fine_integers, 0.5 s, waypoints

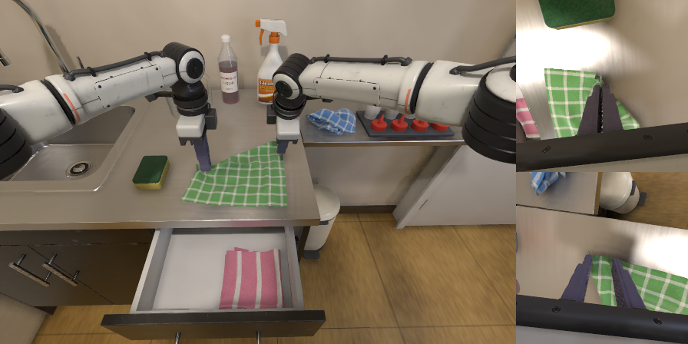R 678 -65 946, 41 0 -91, -91 0 -41, 34. L 595 137 939, 1 0 -100, 100 0 1, 3. Base. Head 0 46. Camera 151 0 1370, 70 0 -72, 0 -100 0
67758,-6475,94567,-19907,19907,-4263,3444,59466,13660,93875,22174,22207,64,287,0,0,0,8,8008

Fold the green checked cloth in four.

67146,-6291,96722,-20371,20378,-3482,4117,59479,13662,93903,22180,22207,58,335,22,-2,0,8,7992
